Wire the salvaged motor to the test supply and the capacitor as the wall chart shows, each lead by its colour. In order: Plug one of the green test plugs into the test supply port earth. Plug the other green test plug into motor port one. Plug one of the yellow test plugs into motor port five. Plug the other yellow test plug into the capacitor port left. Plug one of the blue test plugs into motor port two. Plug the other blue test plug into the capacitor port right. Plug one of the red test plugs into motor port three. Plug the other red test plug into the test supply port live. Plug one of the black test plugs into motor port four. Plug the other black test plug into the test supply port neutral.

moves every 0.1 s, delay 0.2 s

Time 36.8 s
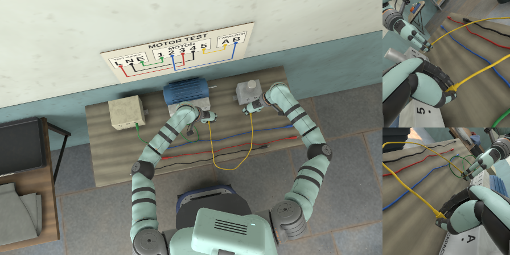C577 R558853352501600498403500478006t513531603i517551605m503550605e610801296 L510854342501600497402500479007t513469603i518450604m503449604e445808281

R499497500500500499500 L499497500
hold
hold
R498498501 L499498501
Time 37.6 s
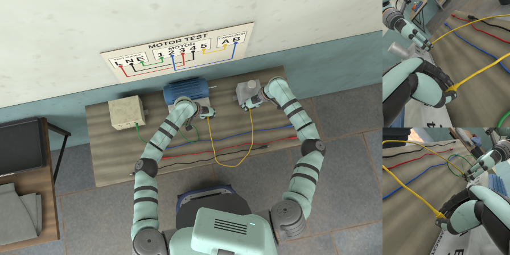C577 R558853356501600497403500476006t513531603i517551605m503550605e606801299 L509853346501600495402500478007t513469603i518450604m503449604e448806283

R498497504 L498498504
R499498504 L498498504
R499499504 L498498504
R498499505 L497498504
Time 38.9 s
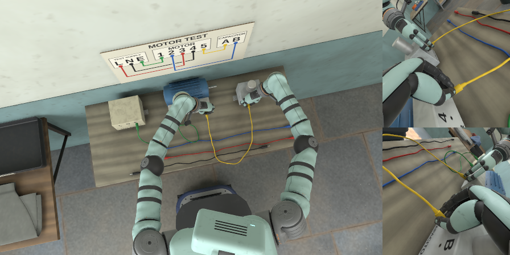C577 R557853360501600497403500476006t515532603i518551605m503551605e600800302 L508853350501600495402500478000t514464602i517454603m503451604e453803285

L502499487
R499498501 L502499483t501494498m500503499
Rt495512495 L502499482500501500500t501499500i501502500m500501500
L502499484
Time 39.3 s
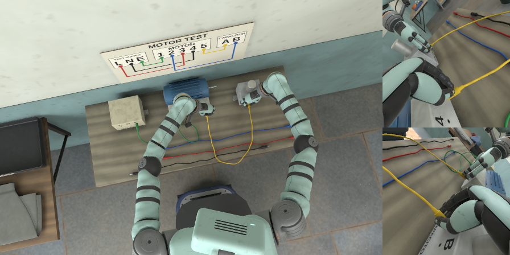C577 R557854360501600497403500476006t515532603i518551605m503551605e601800302 L509853347501600496402500478000t513462601i517454603m503453604e448806283

L501500490t501498499i500503499m500501500
Lt501496499i500504499
Lt500503503i500500502m500502502
Rt494512494
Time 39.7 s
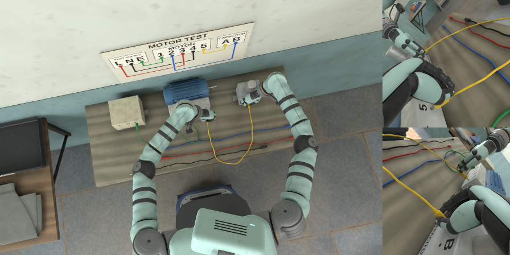C577 R557854360501600497403500476006t515532603i518551605m503551605e600800302 L510853341501600496402500479000t513463602i518454604m503454604e445808281

Lt500500502i500503501m500503501
Lt500498499i500503499m500501499
L499498500t501490496i499508497m500504498
Lt502484493i499511495m500506497
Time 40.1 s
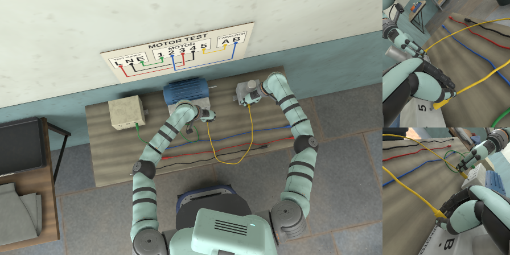C577 R557854360501600497403500476006t513532603i518551605m503551605e601800302 L509853341501600496402500479000t513465605i518455606m503456605e445808281

Lt501487496i499509497m500505499
R499499499 Lt501497499i500503499m500501500
Lt501499499i500502499m501500500
R499498500
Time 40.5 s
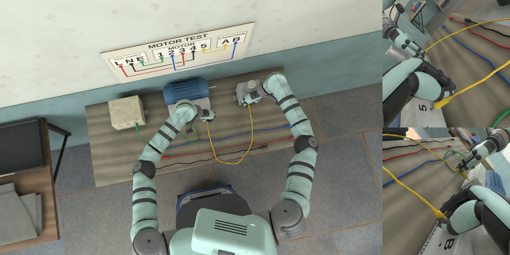C577 R557854360501600497403500476006t512532602i518551605m503551605e601800302 L509853342501600495402500479000t512462604i518456606m503459605e445808281

Lt500497499
hold
hold
L498497501502501500500t500499499i500501500m500498500
L498494504506502501500t500507501i500494501m499492501
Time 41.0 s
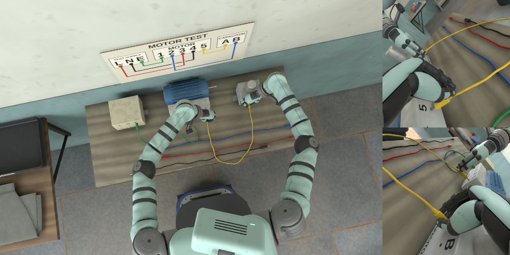C577 R557854360501600497403500476006t512532602i518551605m503551605e601800302 L509853342501600495402500479000t512463604i518456605m504458605e445808281

L497494507509503502500t500514500i500488500m500486501
L496496508510503502500t500514501i500488500
Rt498512496 L497497507509503501500t500509500i499493500
L498499505508503501500
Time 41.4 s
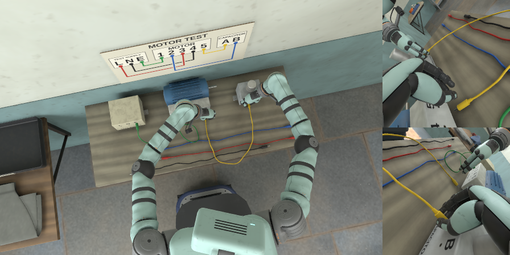C577 R557854360501600497403500476006t512532602i518551605m503551605e601800302 L508851345498600507402500483016t512474604i518446606m504446606e444808281

L498503504506502501500
L499507502
L499507500
L499506500
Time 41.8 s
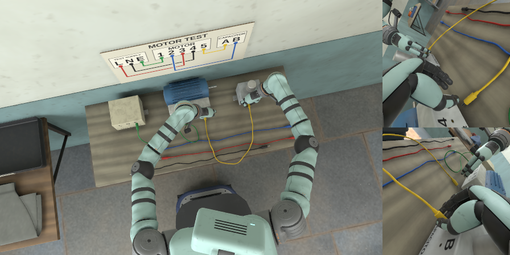C577 R557854360501600497403500476006t512532603i518551605m503551605e601800302 L508853348498599516401500486022t513478604i517444606m504444606e444809280

L499504500
hold
hold
hold
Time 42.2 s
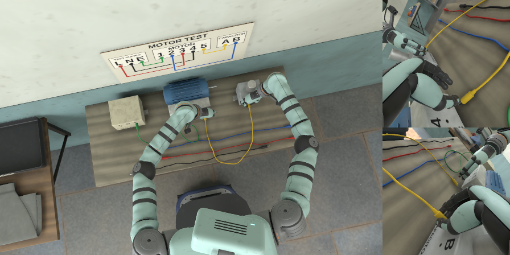C577 R557854360501600497403500476006t512532603i518551605m503551605e601800302 L508855348498599516401500486022t513478604i517444606m504444606e445810280

hold
L498504499500499500500
L497510499500498500500
L496515500500497500500
L496517500500497499500
L498515499
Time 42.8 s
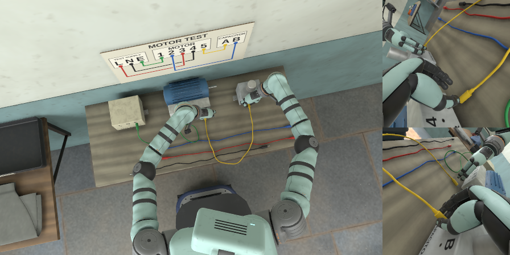C577 R557854360501600497403500476006t512532603i518551605m503551605e601800302 L507860348497599515401500483022t513478604i517444606m504444606e445812279

L499513499
L499509499
L499506499
hold
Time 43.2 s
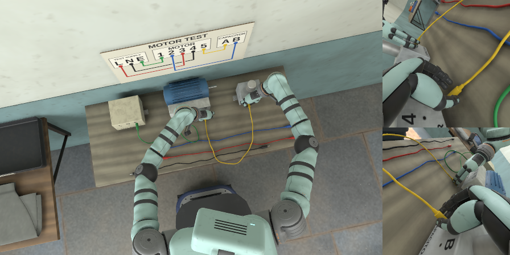C577 R557854360501600497403500476006t512532603i518551605m503551605e601800302 L507866348498599515402501482022t513478604i517444606m504444606e447814278

hold
Lt500497500i501504500m500504500
Rt499513495 Lt500495500i500506500m500506500
L499499497500500500500t500495500m500506499
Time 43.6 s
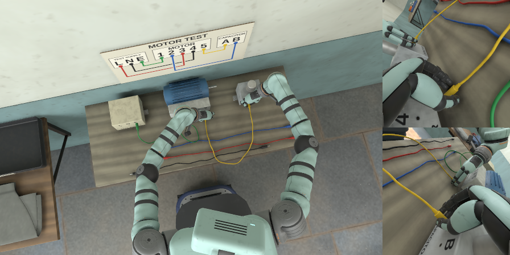C577 R557854360501600497403500476006t512532603i518551605m503551605e601800302 L507867348498599515402501482021t513478604i517444606m504444606e447815278

L499498495t500496500i500508499m500506499
L500498490t500496500i500507499m500506499
L502498487t500496500i500506500m500505500
L502498486t500498499i500501499m499500500
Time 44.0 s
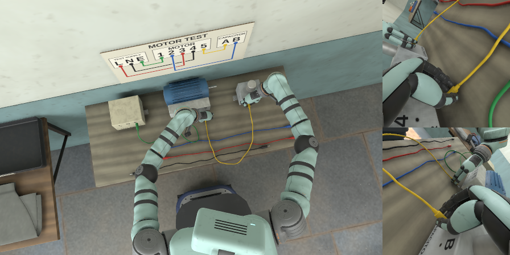C577 R557854360501600497403500476006t513532603i518551605m503551605e601800302 L507866346498599516402501482009t513473605i518452605m504452605e445816277

L502499487t501492497i500503498m500500499
L500500492t501488496i500506497m500502498
L500499495t501487496i500507497
Li499508497m500504498
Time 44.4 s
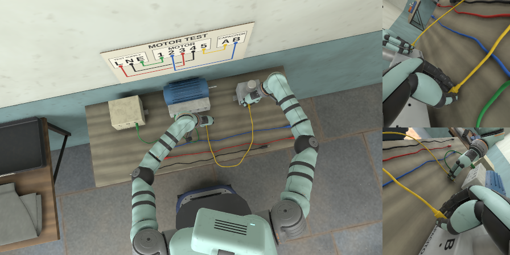C577 R557854360501600497403500476006t513532603i518551605m503551605e601800302 L508866341498599516402501481007t513472604i518452605m504452605e442818275

hold
hold
Lt501494499i500504499m500502500
Lt501500500i501500500m500500501
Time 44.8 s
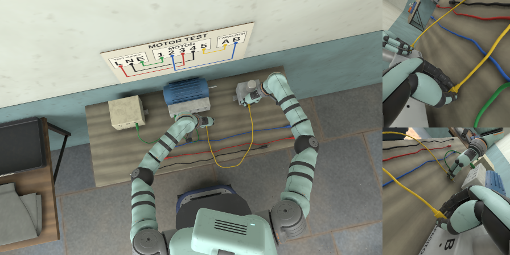C577 R557854360501600497403500476006t513532603i518551605m503551605e601800302 L508866341498599515402501482006t512471604i517453605m503452605e442818274

Lt500501500i501499500m500499500
Lt500501500i500498500m500498500
Lt500502500i500498500m500497500
Lt500503500i500497500m500497500
Lm500497500
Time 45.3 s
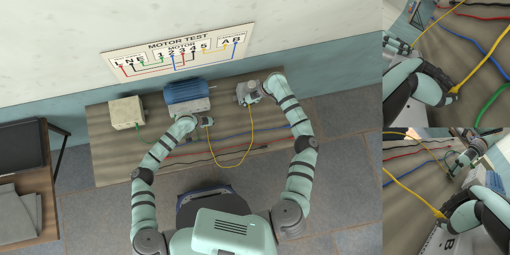C577 R557854360501600497403500476006t513532603i518551605m503551605e601800302 L508866341498599515402501482010t512473604i518451605m503450605e442818274

Lt500501500i500496500m500497500
hold
Lm500498500
L499499500498501499500
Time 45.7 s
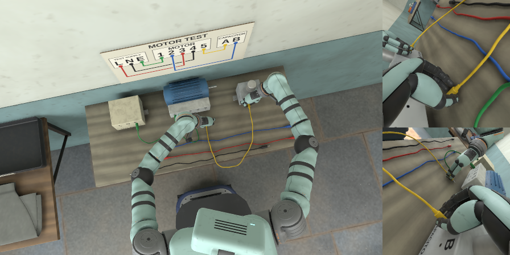C577 R557854360501600497403500476006t513532603i518551605m503551605e601800302 L508866341498599515402501482017t512476604i518447605m503447605e442818274

L499499500494503499500
L498499501492504499500
L498500502491504499500
L499500501492503499500
